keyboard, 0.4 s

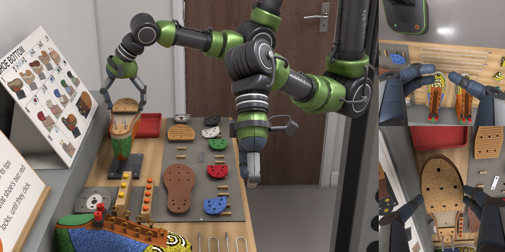R -199 549 1376, 0 100 1, 100 0 1, 73, tips 0 -43 145, 12 47 147, -12 47 147. L 112 503 840, 1 100 1, -3 1 -100, 22, tips 0 20 130, 12 -19 131, -12 -19 131. Base. Camera 710, -1 41 91, 100 1 0

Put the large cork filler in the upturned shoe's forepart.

R> d10 r27 w8 e4 z13 thumb 0 -9 0 index 0 6 -1 middle 0 5 0 L> a26 f22 w89 i2 e16 l2
